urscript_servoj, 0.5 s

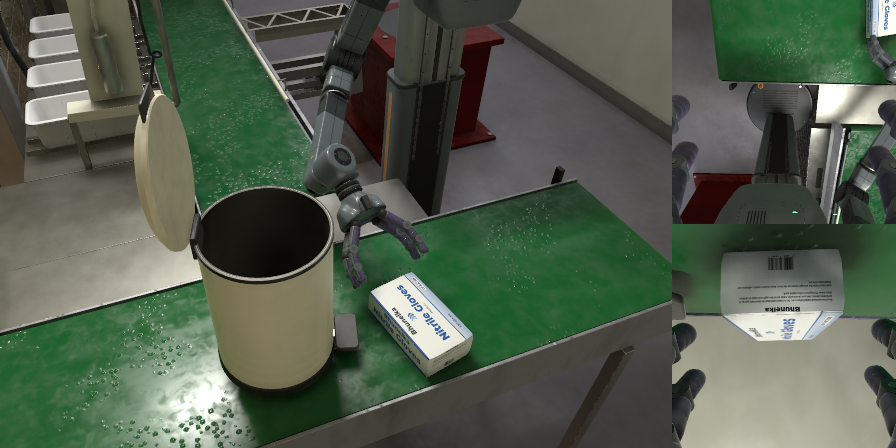R joints -26 10 29 96 -102 40 18, 550 -440 959, 85 17 -50, -19 98 1, 144, tips 22 -82 176, 22 82 176, -22 82 176, -22 -83 176. L joints 145 25 -111 89 -41 97 -32, 451 -23 1556, 0 0 -100, 0 -100 0, 151, tips 22 88 176, 22 -88 176, -22 -88 176, -22 88 176. Torso joints 868. Camera 1318 -864 1864, -69 27 -67, 36 93 0
servoj([-0.4560, 0.1715, 0.5081, 1.6795, -1.7762, 0.7022, 0.3198]) # right
rq_move(12) # right
set_thumb([0.022, -0.082, 0.176]) # right
set_index([0.022, 0.082, 0.176]) # right
set_middle([-0.022, 0.082, 0.176]) # right
set_ring([-0.022, -0.083, 0.176]) # right
servoj([2.5358, 0.4346, -1.9439, 1.5573, -0.7229, 1.6957, -0.5633]) # left
rq_move(0) # left
set_thumb([0.022, 0.088, 0.176]) # left
set_index([0.022, -0.088, 0.176]) # left
set_middle([-0.022, -0.088, 0.176]) # left
set_ring([-0.022, 0.088, 0.176]) # left
set_torso([0.868])

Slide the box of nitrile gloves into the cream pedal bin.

servoj([-0.3256, 0.1562, 0.4478, 1.4734, -1.7300, 0.6407, 0.1630]) # right
rq_move(16) # right
set_thumb([0.022, -0.081, 0.176]) # right
set_ring([-0.022, -0.082, 0.176]) # right
